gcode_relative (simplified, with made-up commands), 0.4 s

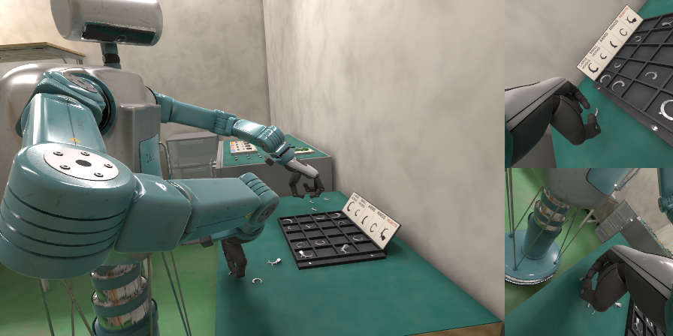R 328 -207 13, 0 0 -100, -26 97 0, 0, tips 18 38 106, 19 53 107, 7 44 65. L 571 114 41, 0 0 -100, -97 24 0, 6, tips 18 -32 106, 18 -62 108, 7 -44 74. Base. Camera 338 -770 372, 7 97 -23, 99 -9 -8

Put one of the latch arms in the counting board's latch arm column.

T1 G91 G1 X4.3 Y1.2 Z13.3
T1 M100 (middle) 0.0 1.0 -1.5
T2 G91 G1 X23.4 Y65.0 Z-3.8 A-0.1 B-0.1 C13.5 S5.6
